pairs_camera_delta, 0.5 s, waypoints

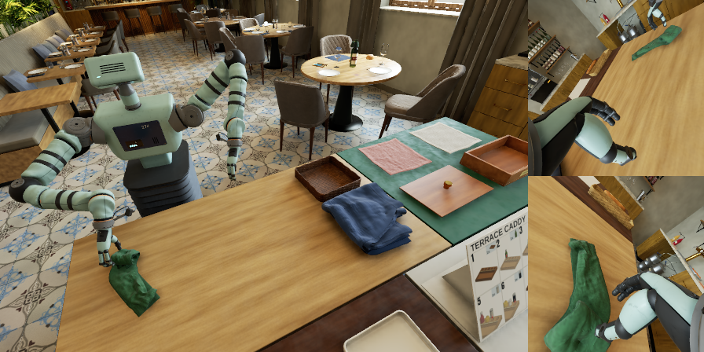R -538 287 937, 6 75 66, -3 66 -75, 52, tips 12 7 105, 18 71 106, 3 72 105. L -130 -10 1111, 6 78 62, 5 -62 78, 48, tips 12 -9 105, 18 -70 105, 4 -70 105. Base. Camera 853, -6 -78 -62

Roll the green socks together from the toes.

R: position x=-1 y=-14 z=+35 rotation rx=-18.1 ry=-0.8 rz=+0.0 grip=+8 thumb thumb_x=+0 thumb_y=-4 thumb_z=+0 index index_x=+0 index_y=+4 index_z=+0 middle middle_x=+0 middle_y=+4 middle_z=+0 | L: position x=+0 y=+0 z=+0 grip=+1 thumb thumb_x=+0 thumb_y=+0 thumb_z=+0 index index_x=+0 index_y=-1 index_z=+0 middle middle_x=+0 middle_y=+0 middle_z=+0 | base forward=+0 left=+0 turn_left=+0.0
